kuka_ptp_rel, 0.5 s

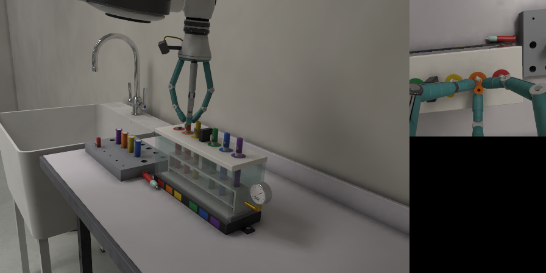R joints 70 66 -70 108 85 -93 1, 532 -378 193, -1 4 -100, 77 64 2, 13, tips 0 -12 199, 12 7 199, -11 6 199. Torso joints 485. Base. Camera -109 -895 411, 77 56 -30, 60 -80 5

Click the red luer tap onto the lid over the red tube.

PTP_REL {A1 1.65, A2 -3.94, A3 0.96, A4 4.14, A5 0.70, A6 -3.38, A7 7.63}
GRIP(21.7)
SET_thumb({thumb_x 0.0, thumb_y -4.0, thumb_z 0.6})
SET_index({index_x 3.0, index_y 1.5, index_z 0.8})
SET_middle({middle_x -3.0, middle_y 1.9, middle_z 0.7})
